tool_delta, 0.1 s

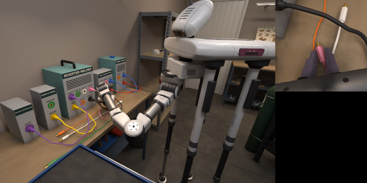R -195 537 983, 5 82 58, 100 0 -9, 19. Base. Camera 558, 1 39 92, 100 -3 0

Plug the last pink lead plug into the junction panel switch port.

R500500500500500500481 B500500500
